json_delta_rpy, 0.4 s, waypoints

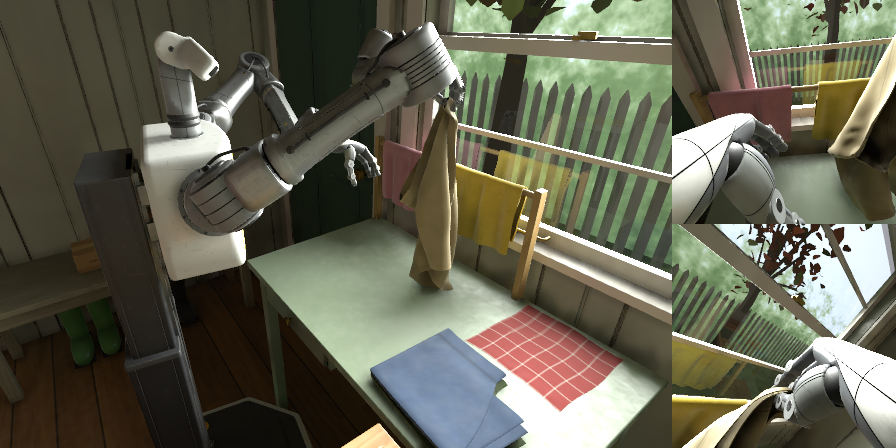R 695 -47 1379, 39 -18 -90, 82 -38 43, 0, tips 19 51 131, 28 62 137, 5 58 135, -11 53 131. L 563 159 1138, 20 -43 -88, -91 -42 0, 86, tips 10 0 134, 25 -102 136, 7 -102 135, -12 -102 132. Base. Camera 13 -903 1598, 34 82 -46, 92 -40 -2

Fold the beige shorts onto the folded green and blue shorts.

{"right": {"position": {"x": -0.4, "y": 0.1, "z": 0.7}, "rotation": {"roll": 0.1, "pitch": 0.0, "yaw": 0.0}, "thumb": {"thumb_x": 3.0, "thumb_y": 29.9, "thumb_z": -18.0}, "index": {"index_x": -7.7, "index_y": -26.5, "index_z": -12.4}, "middle": {"middle_x": 0.4, "middle_y": -11.0, "middle_z": -5.9}, "ring": {"ring_x": 0.0, "ring_y": -0.1, "ring_z": 0.0}}, "left": {"position": {"x": 15.2, "y": -54.3, "z": 7.0}, "rotation": {"roll": -0.7, "pitch": -0.4, "yaw": 9.8}, "grip": 0.85, "thumb": {"thumb_x": 0.0, "thumb_y": 1.1, "thumb_z": 0.0}, "index": {"index_x": 0.0, "index_y": -0.4, "index_z": 0.0}, "middle": {"middle_x": 0.0, "middle_y": -1.5, "middle_z": 0.0}, "ring": {"ring_x": 0.0, "ring_y": -0.7, "ring_z": 0.0}}, "base": {"forward": 0.1, "left": 0.0, "turn_left": 0.0}}
